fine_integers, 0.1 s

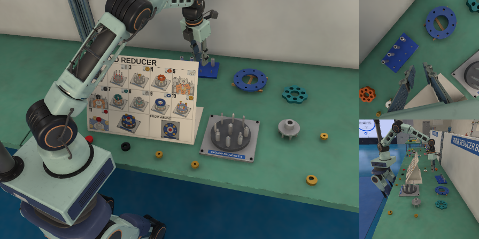R 654 -129 151, 13 -3 -99, -29 -96 0, 28. Base. Camera -341 -643 1024, 57 37 -74, 47 -88 -8
65399,-12854,15087,30860,-4577,2087,2765,0,0,0

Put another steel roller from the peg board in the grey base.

68299,-7910,13087,30794,-4564,2345,2766,3,0,0
